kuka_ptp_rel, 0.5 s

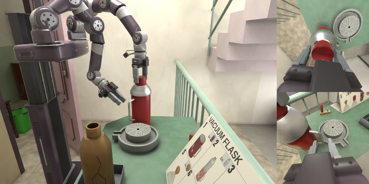R joints -43 53 71 70 61 -61 15, 377 -131 175, 73 -37 -58, -44 -90 1, 36. L joints -32 57 18 64 0 41 0, 487 -73 285, -1 0 -100, -53 -85 0, 79. Torso joints 936. Base. Camera 520 -1014 539, -5 94 -33, 100 4 -2

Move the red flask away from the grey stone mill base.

L: PTP_REL {A1 0.07, A2 -2.47, A3 -0.26, A4 1.29, A5 0.01, A6 1.44, A7 -0.08}
L: GRIP(90.0)
